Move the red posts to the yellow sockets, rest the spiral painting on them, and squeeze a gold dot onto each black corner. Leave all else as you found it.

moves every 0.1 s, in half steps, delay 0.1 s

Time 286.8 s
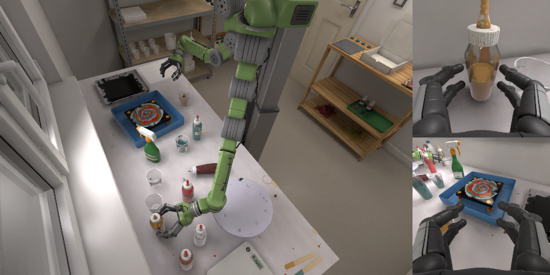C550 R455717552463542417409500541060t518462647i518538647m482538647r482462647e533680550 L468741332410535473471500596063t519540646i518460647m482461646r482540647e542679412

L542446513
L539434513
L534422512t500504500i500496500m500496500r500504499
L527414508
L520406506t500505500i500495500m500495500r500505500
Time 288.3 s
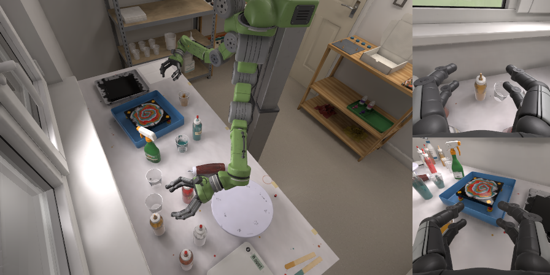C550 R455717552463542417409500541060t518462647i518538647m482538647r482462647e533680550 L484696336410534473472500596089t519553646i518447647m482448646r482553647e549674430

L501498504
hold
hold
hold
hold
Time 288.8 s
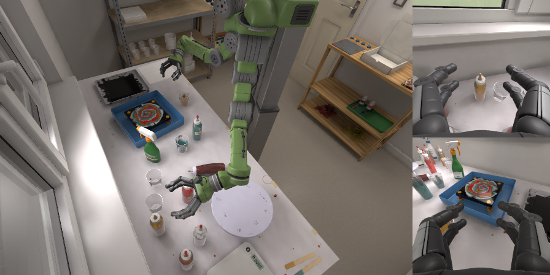C550 R456717552463542417409500541060t518462647i518538647m482538647r482462647e533680550 L484696337410534473472500596089t519553646i518447647m482448646r482553647e549674430

hold
hold
hold
hold
hold
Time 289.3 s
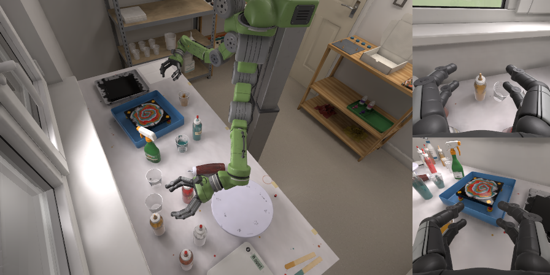C550 R456717552463542417409500541060t518462647i518538647m482538647r482462647e533680550 L484696337410534473472500596089t519553646i518447647m482448646r482553647e549674430

hold
hold
hold
hold
hold
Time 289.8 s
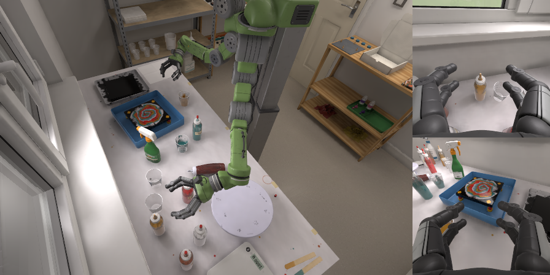C550 R455717552463542417409500541060t518462647i518538647m482538647r482462647e533680550 L484696337410534473472500596089t519553646i518447647m482448646r482553647e549674430

hold
hold
hold
hold
hold
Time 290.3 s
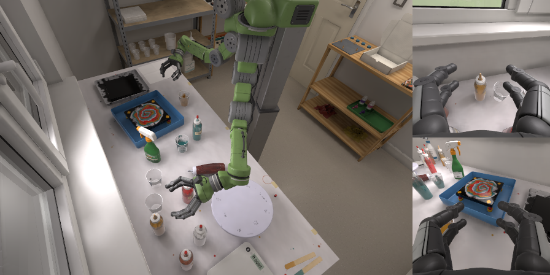C550 R455717552463542417409500541060t518462647i518538647m482538647r482462647e533680550 L484696337410534473472500596089t519553646i518447647m482448646r482553647e549674430

done
